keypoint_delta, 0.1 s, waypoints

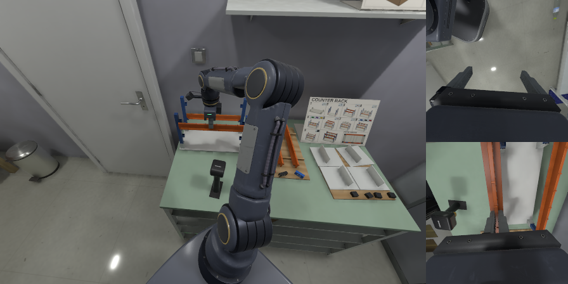R -9 524 572, 1 100 0, 6 0 100, 6. L -396 490 -307, 0 100 0, -43 0 -91, 110. Base. Head -45 48. Camera 742, 0 75 67, 100 0 0

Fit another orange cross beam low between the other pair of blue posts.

R500520500500500506500500494 L500500500 B500500500 E501500
